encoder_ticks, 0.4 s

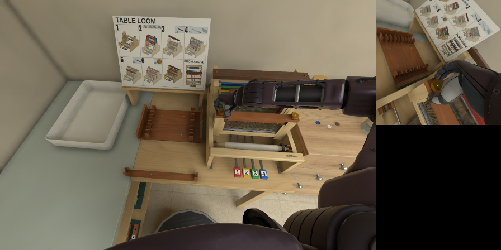R joints 93 62 -119 114 44 -41 62, 490 -214 994, 1 0 -100, 97 25 1, 39, tips 13 14 104, 20 65 105, 5 65 105, -8 34 55, -18 33 50. Torso joints 780. Base. Head -10 56. Camera 121 -15 1489, 55 -9 -83, -17 -99 0
3104,2754,696,3349,2544,1581,2755,39,13,14,104,20,65,105,5,65,105,-8,34,55,-18,33,50,780,0,0,2048,1936,2684

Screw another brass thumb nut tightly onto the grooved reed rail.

3159,2751,630,3294,2731,1722,2457,39,13,14,104,20,65,105,5,66,105,-9,34,55,-18,33,50,779,0,0,2048,1936,2683
